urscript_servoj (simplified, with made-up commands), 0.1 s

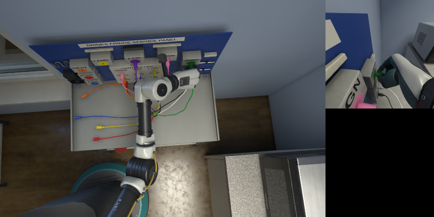R joints 39 31 71 -23 -78 104, 565 -613 284, 59 -28 -76, -29 -95 12, 0, tips 7 41 122, 16 59 125, 7 45 63, -10 43 56, -21 42 51. Torso joints 440. Base. Camera 248 -440 1270, 17 -3 -98, -19 -98 0
servoj([0.6745, 0.5394, 1.2432, -0.3935, -1.3632, 1.8103])
rq_move(255)
set_thumb([0.007, 0.041, 0.122])
set_index([0.016, 0.059, 0.125])
set_middle([0.007, 0.045, 0.063])
set_ring([-0.010, 0.043, 0.056])
set_little([-0.021, 0.042, 0.051])
set_torso([0.440])
set_base([0.000, 0.000, 0.0000])

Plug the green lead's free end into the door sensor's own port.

servoj([0.6350, 0.5843, 1.2925, -0.2853, -1.3232, 1.7464])
set_thumb([0.021, 0.071, 0.106])
set_index([0.023, 0.024, 0.105])
set_ring([-0.010, 0.043, 0.057])
